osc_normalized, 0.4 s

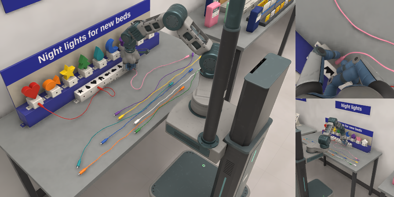R 599 -51 32, 16 -13 -98, -3 99 -14, 10, tips 0 -31 154, -16 0 127, 0 -2 144, 22 0 96. Base. Camera -391 924 1056, 49 -56 -67, -75 -66 0

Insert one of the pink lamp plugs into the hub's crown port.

[-0.004, -0.001, -0.001, 0.000, 0.000, 0.000, 0.96, 0.000, -0.045, 0.028, 0.000, 0.000, 0.000, 0.000, 0.000, 0.000, 0.000, 0.000, 0.000, 0.000, 0.000, 0.000]
